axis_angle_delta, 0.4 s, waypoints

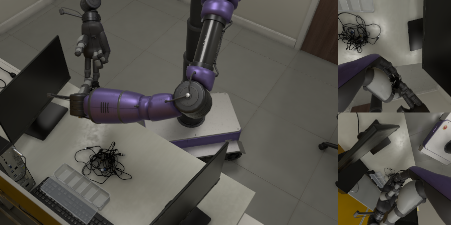R 627 287 1121, 18 98 0, -12 2 -99, 168, tips 26 -19 216, 42 182 218, 10 183 219, -17 71 115, -37 68 105. L 615 307 1009, -17 -97 -15, -1 -15 99, 49, tips 27 -44 218, 42 -119 219, 11 -119 219, -17 -71 116, -37 -69 105. Camera 471 1529 2286, -12 -62 -78, -98 17 2

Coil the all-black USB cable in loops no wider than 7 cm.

right position: -0.2 -0.5 0.1; rotation: 1.00 -0.05 -0.01 1.8; thumb: 0.0 0.1 0.0; index: 0.0 0.0 0.0; middle: 0.1 0.0 0.0; ring: 0.0 -0.1 0.0; little: 0.0 0.0 -0.1
left position: 0.0 -0.1 0.0; rotation: -0.81 0.59 -0.02 3.0; gripper: 4.7; thumb: 0.0 -0.1 0.0; index: 0.0 0.0 0.0; middle: 0.0 0.0 0.0; ring: 0.0 0.0 0.0; little: 0.0 0.0 0.0
